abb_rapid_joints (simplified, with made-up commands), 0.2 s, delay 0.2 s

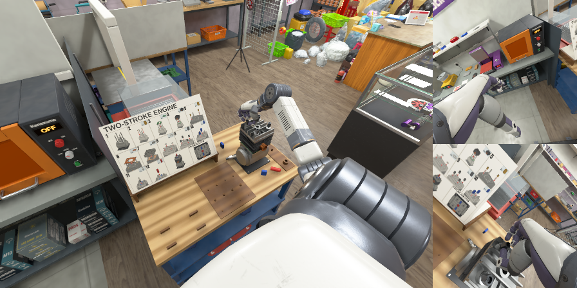R joints 8 43 28 78 51 -73 -29, 489 -616 241, -1 -1 -100, 100 -1 -1, 10, tips 17 29 106, 18 65 108, 7 43 74, -10 40 66, -21 39 59. L joints -13 67 52 118 85 -95 16, 395 466 515, 0 -17 -98, -100 -1 0, 96, tips 15 12 123, 21 -106 124, 4 -106 125, -13 -107 122, -28 -104 102. Torso joints 905. Base. Head -44 47. Camera 107 -56 816, 49 -48 -73, -70 -72 0
T_ROB_R: MoveAbsJ [7.7,42.7,27.9,77.8,50.7,-73.3,-29.4], v10, fine, tool0;
T_ROB_R: g_MoveTo 9.8;
T_ROB_R: Set_thumb [17.3,29.4,105.9];
T_ROB_R: Set_index [17.6,65.1,107.7];
T_ROB_R: Set_middle [6.5,43.3,73.7];
T_ROB_R: Set_ring [-9.6,40.4,65.6];
T_ROB_R: Set_little [-21.3,39.0,59.4];
T_ROB_L: MoveAbsJ [-13.0,67.0,52.1,117.5,84.6,-94.6,15.9], v10, fine, tool0;
T_ROB_L: g_MoveTo 96.0;
T_ROB_L: Set_thumb [15.0,12.0,123.1];
T_ROB_L: Set_index [21.1,-105.6,124.2];
T_ROB_L: Set_middle [4.0,-106.2,125.3];
T_ROB_L: Set_ring [-12.6,-106.9,121.5];
T_ROB_L: Set_little [-28.2,-104.4,102.2];
Set_torso [905.1];
Set_base [0.0,0.0,0.0];
Set_head [-44.1,46.9];

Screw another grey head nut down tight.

T_ROB_R: MoveAbsJ [30.2,51.1,11.4,45.5,71.1,-92.2,-86.5], v800, fine, tool0;
T_ROB_R: g_MoveTo 10.2;
T_ROB_R: Set_thumb [17.0,28.8,106.2];
T_ROB_R: Set_index [17.6,65.7,107.7];
T_ROB_R: Set_middle [6.5,43.7,73.5];
T_ROB_R: Set_ring [-9.6,40.4,65.0];
T_ROB_R: Set_little [-21.1,39.1,59.6];
T_ROB_L: MoveAbsJ [-13.0,67.2,52.1,117.5,84.7,-94.7,15.9], v10, fine, tool0;
Set_torso [904.0];
Set_base [0.0,-0.1,0.0];
